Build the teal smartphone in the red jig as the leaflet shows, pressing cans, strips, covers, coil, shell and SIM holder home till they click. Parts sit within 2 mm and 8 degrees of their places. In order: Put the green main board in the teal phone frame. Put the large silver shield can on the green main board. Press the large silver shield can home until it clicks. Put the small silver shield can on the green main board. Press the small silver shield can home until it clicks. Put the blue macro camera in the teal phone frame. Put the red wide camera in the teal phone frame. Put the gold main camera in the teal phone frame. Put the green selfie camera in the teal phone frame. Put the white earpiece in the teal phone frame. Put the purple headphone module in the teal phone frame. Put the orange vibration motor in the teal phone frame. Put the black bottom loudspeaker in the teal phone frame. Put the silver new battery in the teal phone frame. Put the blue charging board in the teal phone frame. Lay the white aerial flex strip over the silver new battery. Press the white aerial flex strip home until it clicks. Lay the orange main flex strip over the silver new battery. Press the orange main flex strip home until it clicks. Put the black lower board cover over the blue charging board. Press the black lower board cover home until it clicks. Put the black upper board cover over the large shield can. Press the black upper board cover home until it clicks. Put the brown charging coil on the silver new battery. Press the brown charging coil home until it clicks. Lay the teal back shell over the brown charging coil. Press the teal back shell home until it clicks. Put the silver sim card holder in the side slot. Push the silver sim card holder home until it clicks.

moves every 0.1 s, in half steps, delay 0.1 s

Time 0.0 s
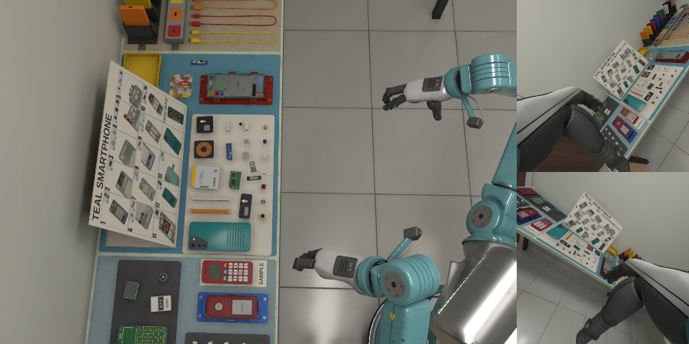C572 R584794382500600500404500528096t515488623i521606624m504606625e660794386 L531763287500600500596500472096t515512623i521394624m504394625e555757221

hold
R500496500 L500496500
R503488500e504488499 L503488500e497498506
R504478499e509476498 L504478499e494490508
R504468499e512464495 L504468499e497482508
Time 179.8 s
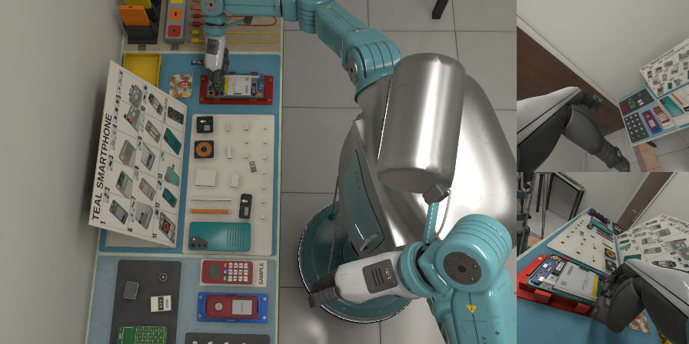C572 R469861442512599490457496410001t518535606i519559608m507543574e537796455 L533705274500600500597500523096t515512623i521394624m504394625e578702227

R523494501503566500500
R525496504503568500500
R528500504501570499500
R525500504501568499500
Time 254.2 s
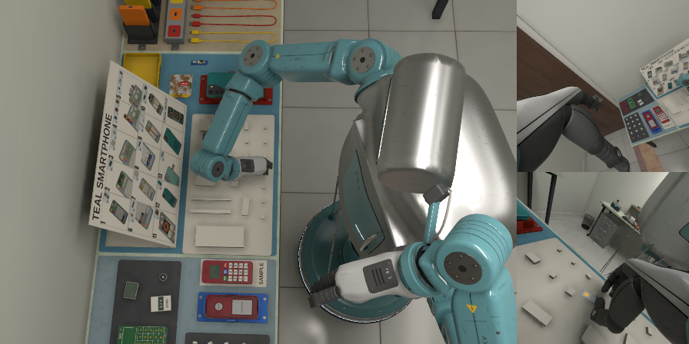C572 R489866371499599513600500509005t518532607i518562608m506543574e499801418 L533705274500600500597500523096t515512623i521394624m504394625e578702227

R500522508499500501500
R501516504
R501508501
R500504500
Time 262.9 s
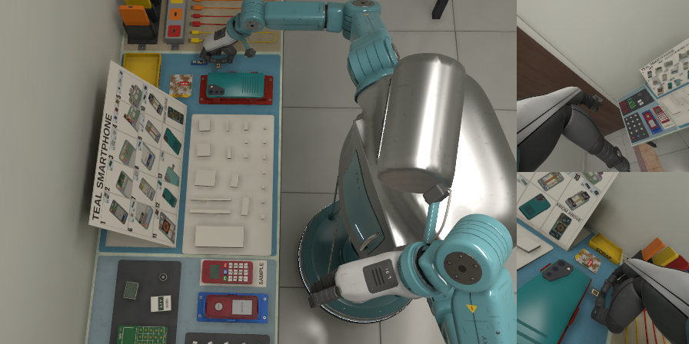C572 R465861454498599487401499511003t518534606i518559608m507545565e561807451 L533705274500600500597500523096t515512623i521394624m504394625e578702227

R503518497
R502518496499500499500
R500514497
R500506497
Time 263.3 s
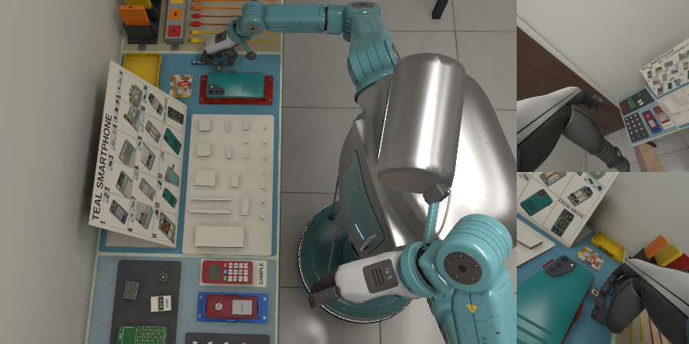C572 R465865453498599486401500511003t518534606i518559608m507545565e561808450 L533705274500600500597500523096t515512623i521394624m504394625e578702227

R501502499
hold
hold
R500500497
R500500494
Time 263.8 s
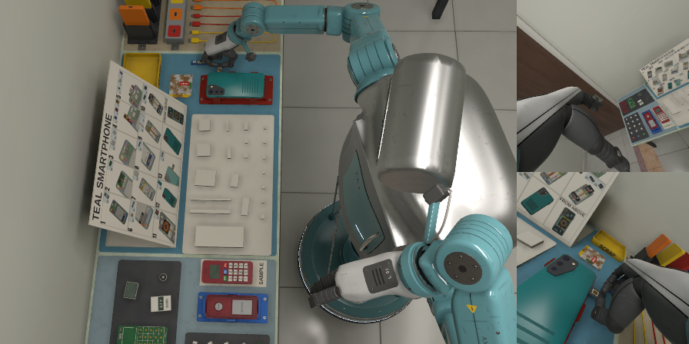C572 R465865453498599486401500511003t518534606i518559608m507545565e561809450 L533705274500600500597500523096t515512623i521394624m504394625e578702227

R500500492
R499500490
R499500490
R499500490
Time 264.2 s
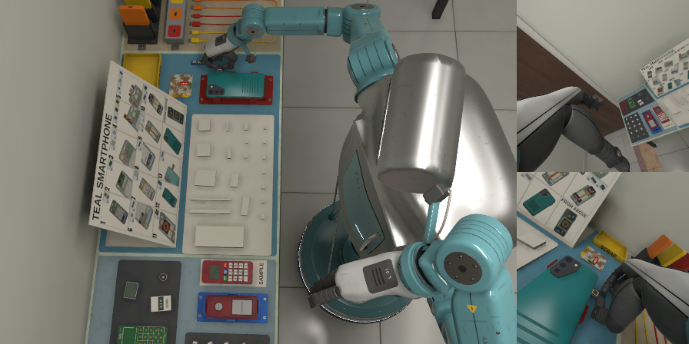C572 R465865451499599486401500511003t518534606i518559608m507545565e561809449 L533705274500600500597500523096t515512623i521394624m504394625e578702227

R499500493
R499500493
hold
hold
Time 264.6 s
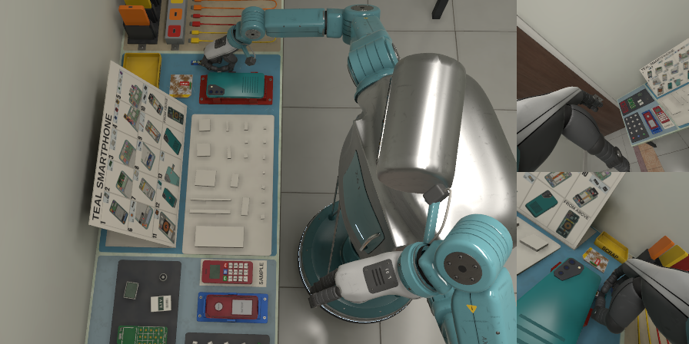C572 R465865449499599486401500511003t518534606i518559608m507545565e561810449 L533705274500600500597500523096t515512623i521394624m504394625e578702227

R500500500
hold
Rt500503499
Rt500501500i500499500
Rt500499500i500501500
R500496500t500498500i500502500
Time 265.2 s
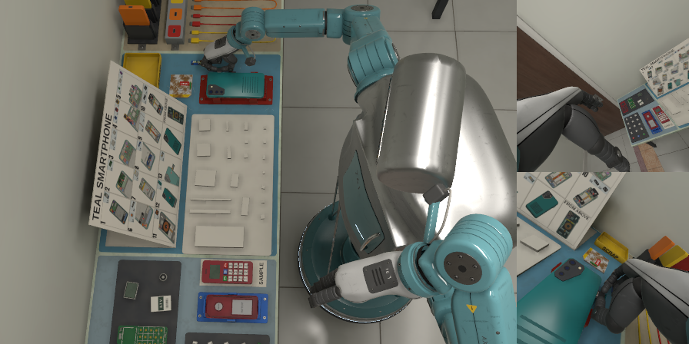C572 R465865449498599486401500511003t518534606i518559608m507545565e561810449 L533705274500600500597500523096t515512623i521394624m504394625e578702227

R500490503500498500500
R500480508501496501500t500499500
R501472516503494500500
R502474520501494499500i500501500m500499502
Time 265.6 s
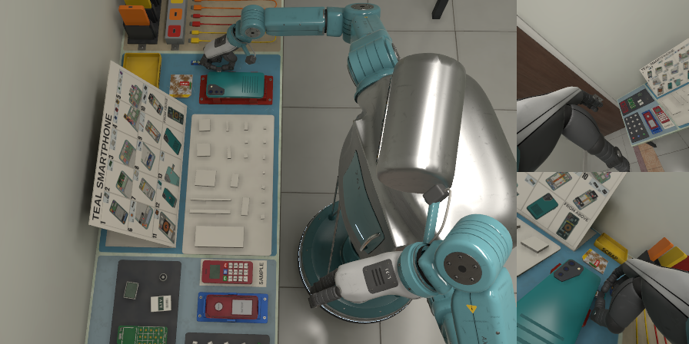C572 R465862451498599487400499509005t517532606i518561608m507545565e561807451 L533705274500600500597500523096t515512623i521394624m504394625e578702227

R501480518501494499500m500499505
R501488516m500500506
R499492511501496499500m500500506
Rm500500504
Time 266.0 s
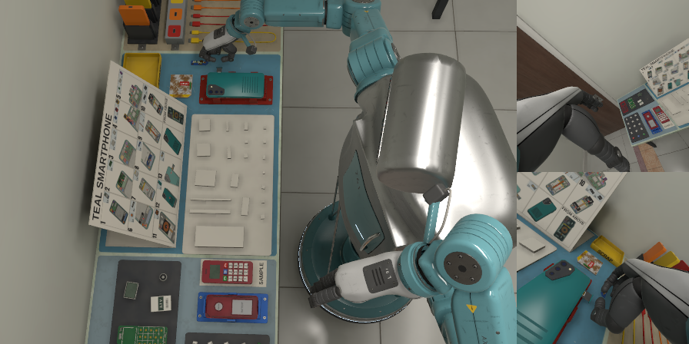C572 R465858454500599488400500506005t517532606i518561608m507544570e560805453 L533705274500600500597500523096t515512623i521394624m504394625e578702227

Rm500500503
hold
hold
Rt504502501i499503502m500500501
Rt524513502i498519509m499499515
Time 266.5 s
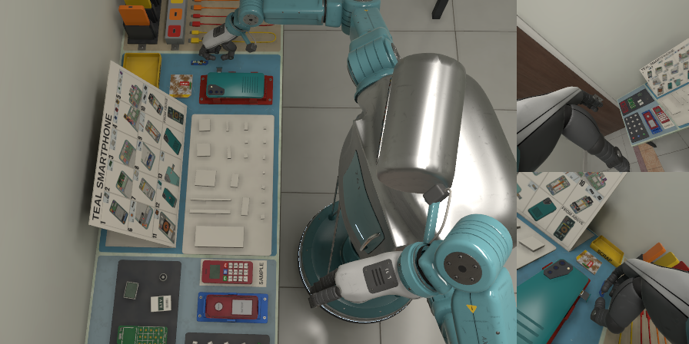C572 R465858455500599488400501505005t518533606i518562609m507544574e560805453 L533705274500600500597500523096t515512623i521394624m504394625e578702227

Rt541530495i500553507m497528546
Rt541545482i508570490m497581543
Rt521552470i507552484m499601512
Rt498544471i508524486m501574485
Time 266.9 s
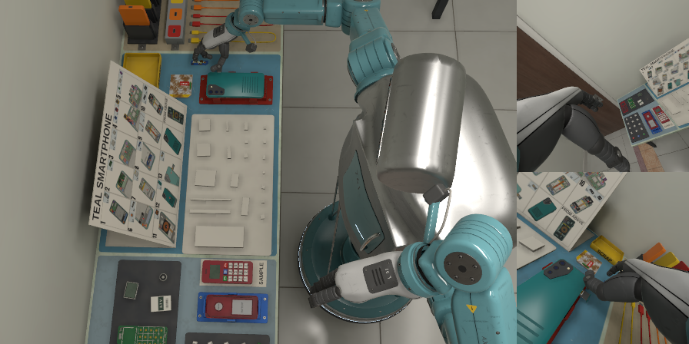C572 R465858455500599488400501505033t568577592i522632607m503617625e560805453 L533705274500600500597500523096t515512623i521394624m504394625e578702227

Rt487527481i504509492m501531482
Rt492511491i501501499m500507494
Rt496494505i494479516m499481511
Rt495478512i491446528m499434516
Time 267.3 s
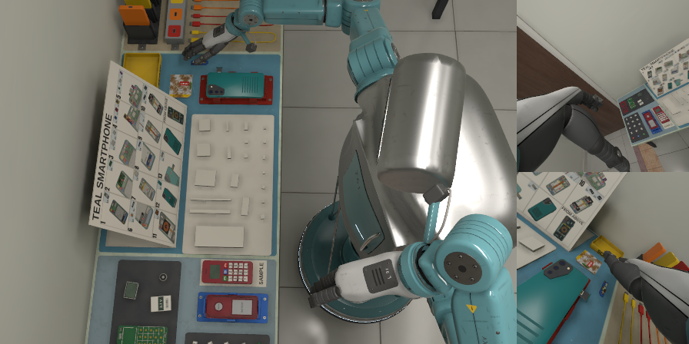C572 R465858455500599488400501505021t557602575i524634607m504642612e560805453 L533705274500600500597500523096t515512623i521394624m504394625e578702227

Rt485464513i493422520m501405483
Rt473457503i497436507m503425457
Rt473463495i500465498m502466458
Rm501493480
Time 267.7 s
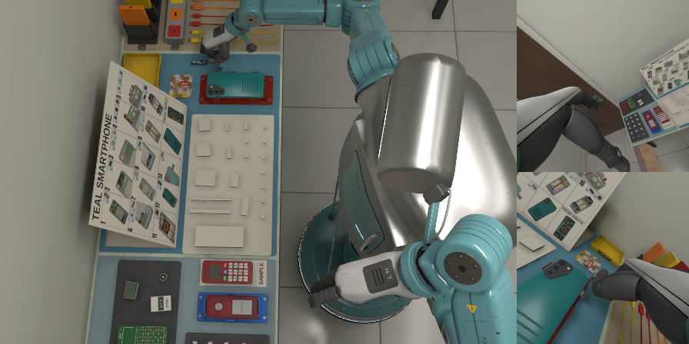C572 R465858455500599488400501505000t532556585i516554626m506545584e560805453 L533705274500600500597500523096t515512623i521394624m504394625e578702227

Rt491490498i500496499m500498493
Rt496497498m500499495
R503506503499500501500t498498499i501497499m500500496
R506518503494500503500i501497499
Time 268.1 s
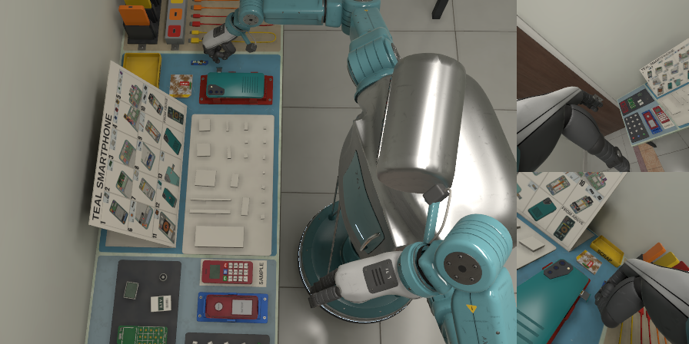C572 R465858455500599488400500505000t523545582i517550625m506543575e560805453 L533705274500600500597500523096t515512623i521394624m504394625e578702227

R507522502491500502500t498499499i500498499
R504516499493500501500
R501510499i500499500
hold
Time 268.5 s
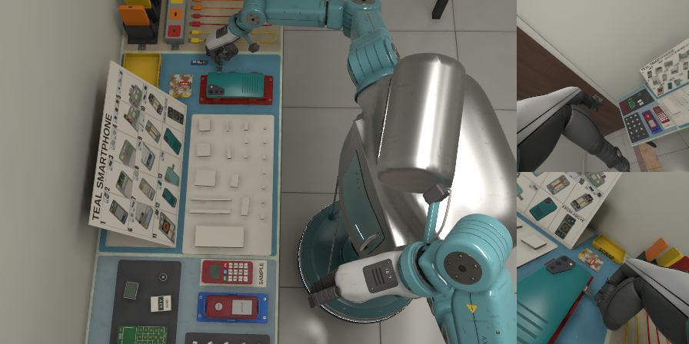C572 R466862455499599483400499505000t521544581i517548625m506544574e561806452 L533705274500600500597500523096t515512623i521394624m504394625e578702227

hold
hold
R497502500
R494504500
R494502497
